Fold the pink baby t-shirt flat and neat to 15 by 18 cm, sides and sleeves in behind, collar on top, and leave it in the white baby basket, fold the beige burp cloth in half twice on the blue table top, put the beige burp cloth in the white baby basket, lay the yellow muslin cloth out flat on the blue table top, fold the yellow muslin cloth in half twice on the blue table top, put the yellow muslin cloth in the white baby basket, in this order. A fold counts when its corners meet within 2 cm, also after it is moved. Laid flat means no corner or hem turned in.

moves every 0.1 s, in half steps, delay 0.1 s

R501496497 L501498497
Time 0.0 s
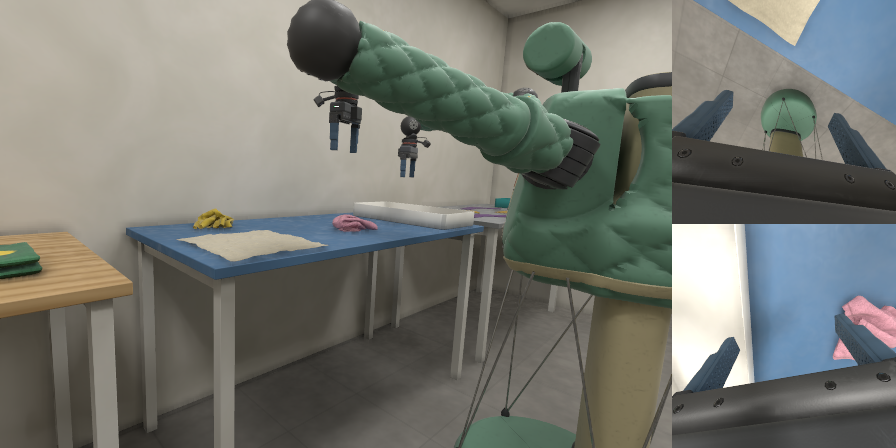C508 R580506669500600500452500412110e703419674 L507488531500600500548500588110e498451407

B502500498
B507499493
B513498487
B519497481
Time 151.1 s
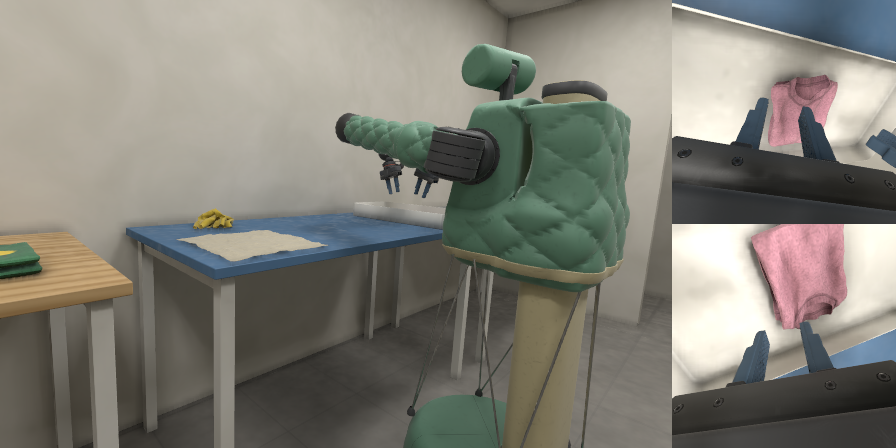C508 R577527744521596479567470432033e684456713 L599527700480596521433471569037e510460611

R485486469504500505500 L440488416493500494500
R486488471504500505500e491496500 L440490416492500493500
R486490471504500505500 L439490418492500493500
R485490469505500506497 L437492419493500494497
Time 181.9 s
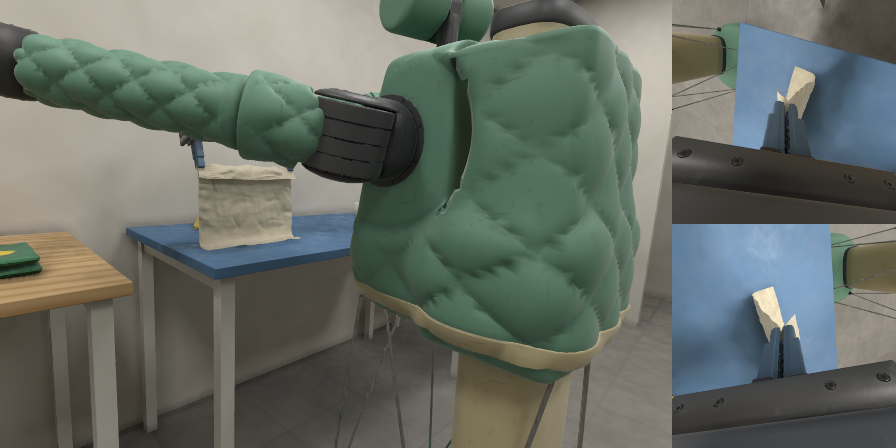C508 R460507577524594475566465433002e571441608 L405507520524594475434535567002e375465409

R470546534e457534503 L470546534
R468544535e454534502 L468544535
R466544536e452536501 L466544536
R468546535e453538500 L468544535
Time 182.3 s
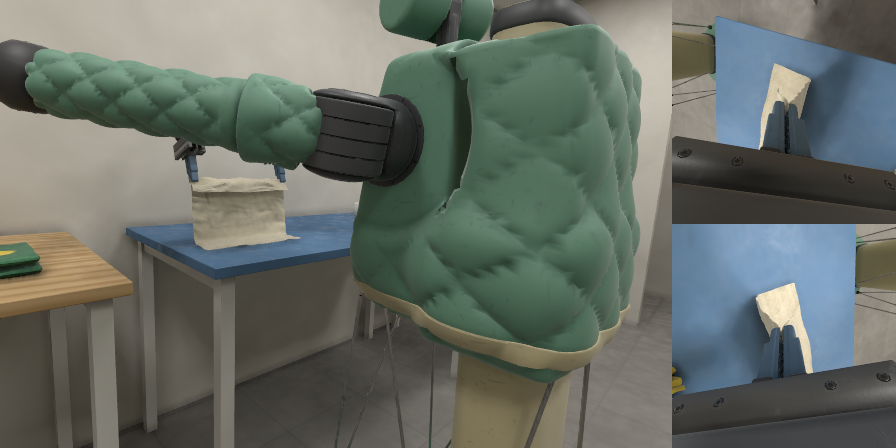C508 R453517585524594475565465433002e564447609 L397517527524594475434535567002e375469416

R471542532e453536498 L471542532
R476538525e457534498 L477536526
R481532520e462532498 L481532520
R485530516e466532498 L485528516
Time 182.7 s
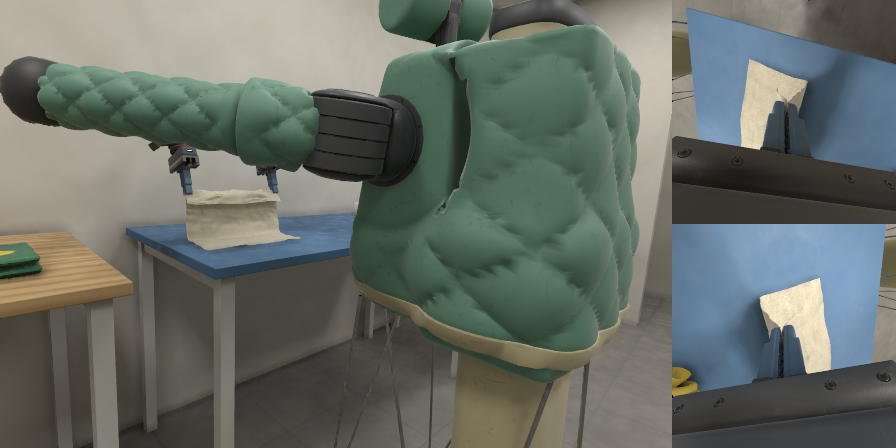C508 R446527591524594475565465433002e558452609 L391527534524594475434535567002e375473421

R490524511e471530499 L490524511
R494520510e475526499 L494520510
R498516505e477520498 L496516506
R504510498 L505510497
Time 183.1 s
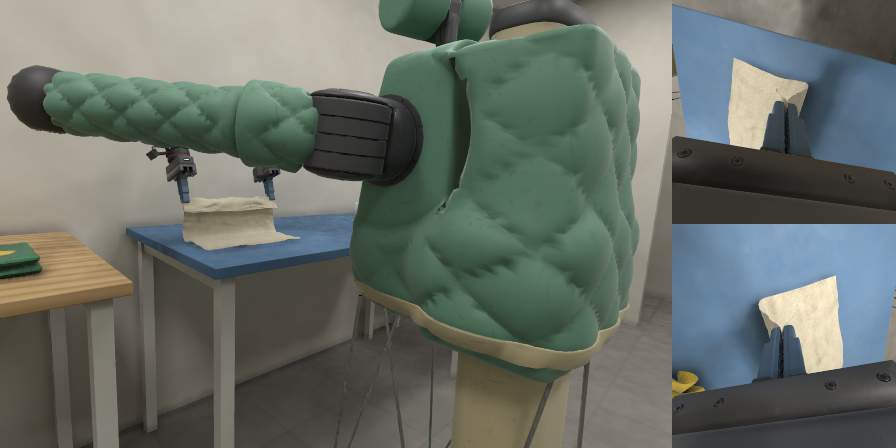C508 R444533594524594475566466433002e555455609 L388533537524594475434535567002e375475423

R511504490 L513504490
R520500482 L520500482
R526500475 L524500475
R527502474 L527500474
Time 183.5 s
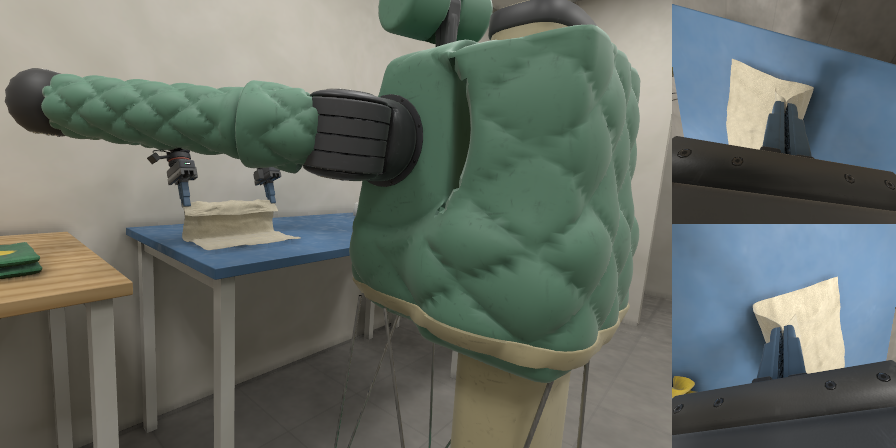C508 R446534591524594476566466433002e558455610 L391535534524594475434534567002e375476420

R527504474e504506503 L527502474
R529506473e505502502 L529506473
R529508473 L530510470
R530512470 L530512470e498508486
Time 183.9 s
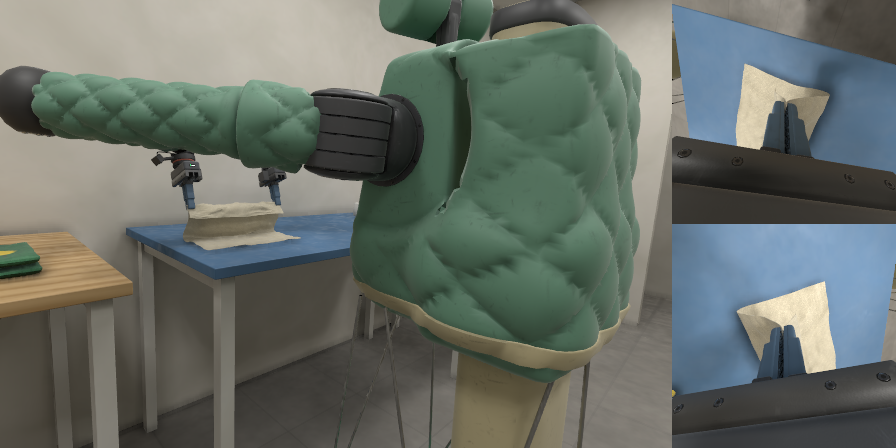C508 R452536585524594476566466433002e563454611 L397536528524594475434534567002e374477415

R530514470 L530512470
R526512476 L525508477
R519508484 L516506483500500500500
R509502491 L509502491
